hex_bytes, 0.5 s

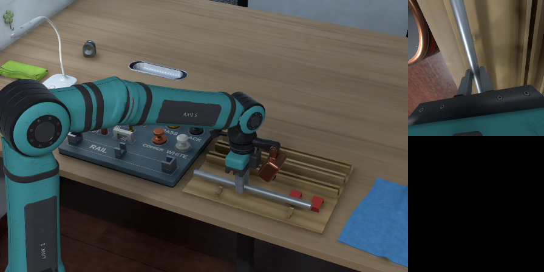R 80 1126 1356, 0 100 0, 43 0 90, 18. Camera 1935, -1 58 81, 100 2 0

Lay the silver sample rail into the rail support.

DB784473A800800801FF6
